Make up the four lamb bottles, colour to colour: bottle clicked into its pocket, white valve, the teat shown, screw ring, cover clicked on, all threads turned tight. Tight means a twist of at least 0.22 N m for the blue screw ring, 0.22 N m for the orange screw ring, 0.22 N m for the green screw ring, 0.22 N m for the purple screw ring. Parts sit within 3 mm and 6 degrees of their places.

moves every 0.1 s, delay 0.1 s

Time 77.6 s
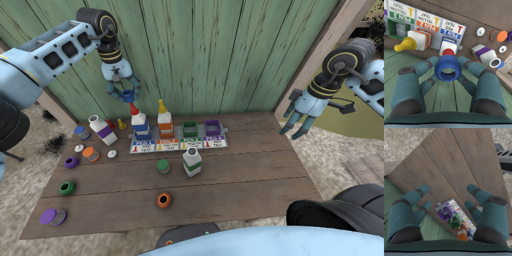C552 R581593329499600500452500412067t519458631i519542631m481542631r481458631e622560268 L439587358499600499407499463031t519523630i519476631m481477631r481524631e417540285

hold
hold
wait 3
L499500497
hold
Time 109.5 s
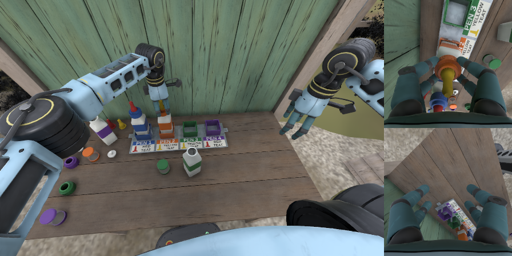C552 R581593329499600500452500412067t519458631i519542631m481542631r481458631e622560268 L467608360500600500530500405030t519523630i519476631m481476630r481524630e435551290

Lt500497500i501506499m501506499r501495499
Lt501500500i500501500m500501500r500500499
L499499497t500502500i500498500m500498500r500502500
L499499498500496500500t500504500i500496500m500496500r500504500
L499499498500476500500t499506500i500495500m500495500r500506500
L499500498500454500500t499506500i500494500m500495500
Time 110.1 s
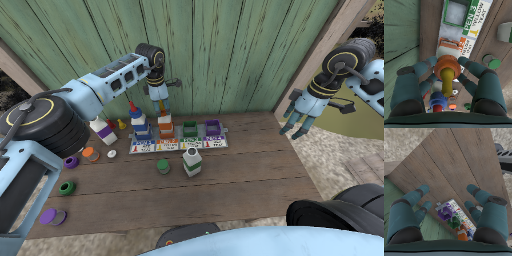C552 R581593329499600500452500412067t519458631i519542631m481542631r481458631e622560268 L467608360500600500533500406037t519526630i519473631m481473631r481526631e435551290

L499499498500437500500t500504501m500497500
L499499498500430500500i500498500
L499499498500428500500
L499499498500427500500
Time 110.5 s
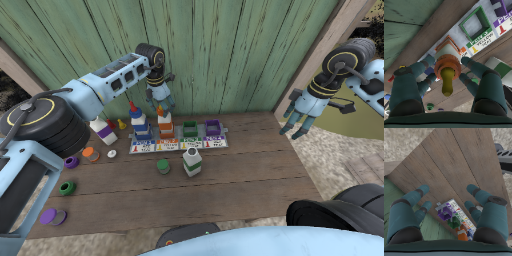C552 R581593329499600500452500412067t519458631i519542631m481542631r481458631e622560268 L467608360500600500586500449046t519531631i519468631m481469631r481530630e436551290

L499500498500427500500
L499500498500427500500
L499500498500427500500
L499499498500427500500r500501501
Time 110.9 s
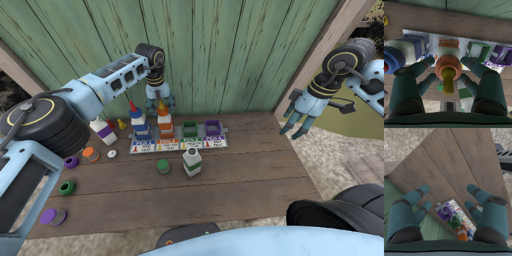C552 R581593329499600500452500412067t519458631i519542631m481542631r481458631e622560268 L467608360500600499591500541046t519531631i519468631m481469631r481531630e435551290

L499499498500427500500
L499499498500427501500
L499499498500427501500
L500499498500427500500
